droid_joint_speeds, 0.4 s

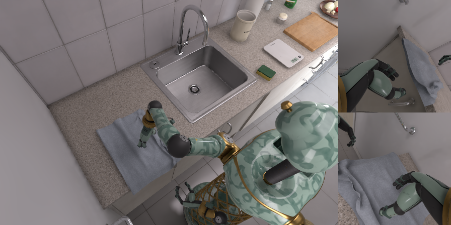R joints 127 9 -82 109 -103 81 49, 256 -420 990, -22 -9 -97, 93 27 -24, 60, tips 13 3 105, 17 76 105, 3 75 105. L joints 48 15 79 112 -14 34 -6, 242 -181 891, -30 -95 -7, -85 23 47, 31, tips 13 -18 105, 18 -61 105, 3 -61 105. Torso joints 684. Camera 453 -81 1867, -35 -39 -85, -80 60 5

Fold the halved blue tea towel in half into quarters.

[-0.01, -0.55, 0.02, 0.74, -0.06, -0.11, -0.27, 0.25, 0.000, 0.000, 0.000, 0.000, 0.000, 0.000, 0.000, 0.000, 0.000, -0.10, 0.02, 0.12, 0.01, 0.30, -0.06, 0.31, 0.62, 0.000, 0.000, 0.000, 0.000, 0.000, 0.000, 0.000, 0.000, 0.000, 0.000]
